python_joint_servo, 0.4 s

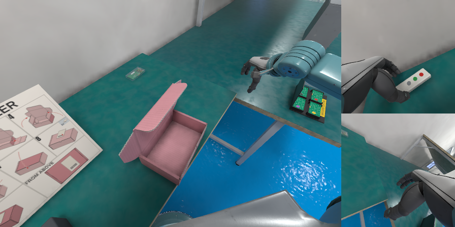R joints 32 75 -25 115 41 -65 53, 517 -429 173, 17 -5 -98, 95 -26 18, 76, tips 15 1 124, 21 92 126, 4 92 125. L joints 61 89 -88 64 99 -18 30, 413 725 55, 20 -14 -97, -66 -75 -3, 56, tips 15 -11 124, 21 -83 125, 4 -83 125. Torso joints 298. Base. Head -14 52. Camera 144 -19 547, 60 -15 -78, -25 -97 0
right.servo_j([0.560, 1.301, -0.438, 2.016, 0.721, -1.127, 0.922])
right.gripper.move(0.076)
right.move_thumb(0.015, 0.001, 0.124)
right.move_index(0.021, 0.092, 0.126)
right.move_middle(0.004, 0.092, 0.125)
left.servo_j([1.057, 1.548, -1.535, 1.124, 1.736, -0.311, 0.526])
left.gripper.move(0.056)
left.move_thumb(0.015, -0.011, 0.124)
left.move_index(0.021, -0.083, 0.125)
left.move_middle(0.004, -0.083, 0.125)
torso.move(0.298)
base.move(0.000, 0.000, 0.000)
head.move(-0.251, 0.901)

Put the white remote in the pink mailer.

right.servo_j([0.561, 1.300, -0.438, 2.015, 0.721, -1.128, 0.922])
right.move_thumb(0.015, 0.002, 0.124)
right.move_index(0.021, 0.093, 0.125)
left.servo_j([0.976, 1.462, -1.545, 1.015, 1.946, -0.235, 0.341])
left.gripper.move(0.041)
left.move_thumb(0.015, -0.020, 0.124)
left.move_index(0.021, -0.077, 0.125)
left.move_middle(0.004, -0.080, 0.125)
